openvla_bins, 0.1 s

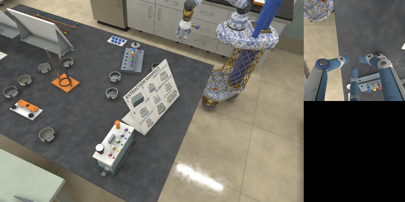R 236 -479 1536, -5 62 78, -81 43 -39, 28, tips 0 -22 146, 19 11 147, -19 11 146. Base. Camera 1924, 4 -63 -78

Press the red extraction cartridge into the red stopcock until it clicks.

128 128 128 128 128 128 50 128 128 128 128 128 128 128 128 128 135 126 129
